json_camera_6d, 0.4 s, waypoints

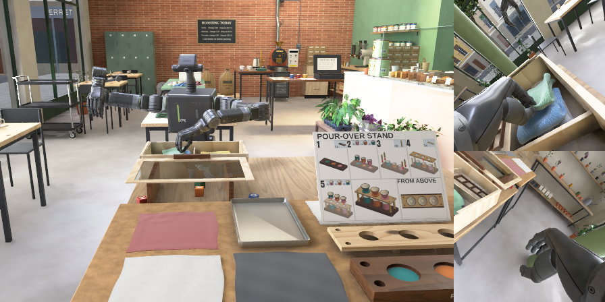R -645 -191 2014, 1 97 25, 6 25 -97, 36, tips 15 21 124, 21 72 125, 4 72 125, -13 73 122, -28 75 109. L -226 -5 1968, -26 94 24, 96 24 11, 0, tips 15 -37 124, 22 -50 126, 5 -49 125, -13 -47 121, -28 -49 109. Base. Camera 1391, 0 -97 -26
{"right": {"position": [-0.645, -0.191, 2.014], "rotation": [0.998, -0.021, 0.059, 0.063, 0.254, -0.965], "gripper": 0.036, "thumb": [0.015, 0.021, 0.124], "index": [0.021, 0.072, 0.125], "middle": [0.004, 0.072, 0.125], "ring": [-0.013, 0.073, 0.122], "little": [-0.028, 0.075, 0.109]}, "left": {"position": [-0.226, -0.005, 1.968], "rotation": [-0.048, -0.259, 0.965, 0.964, 0.240, 0.112], "gripper": 0.000, "thumb": [0.015, -0.037, 0.124], "index": [0.022, -0.050, 0.126], "middle": [0.005, -0.049, 0.125], "ring": [-0.013, -0.047, 0.121], "little": [-0.028, -0.049, 0.109]}, "base": [0.000, 0.000, 0.000]}

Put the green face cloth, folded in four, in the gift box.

{"right": {"position": [-0.645, -0.191, 2.014], "rotation": [0.998, -0.021, 0.059, 0.063, 0.254, -0.965], "gripper": 0.036, "thumb": [0.015, 0.021, 0.124], "index": [0.021, 0.073, 0.125], "middle": [0.004, 0.073, 0.125], "ring": [-0.013, 0.073, 0.122], "little": [-0.027, 0.075, 0.109]}, "left": {"position": [-0.209, -0.005, 1.969], "rotation": [-0.040, -0.260, 0.965, 0.965, 0.241, 0.105], "gripper": 0.000, "thumb": [0.020, -0.076, 0.101], "index": [0.018, -0.025, 0.112], "middle": [0.005, -0.037, 0.119], "ring": [-0.013, -0.047, 0.121], "little": [-0.028, -0.049, 0.109]}, "base": [0.000, 0.000, 0.000]}
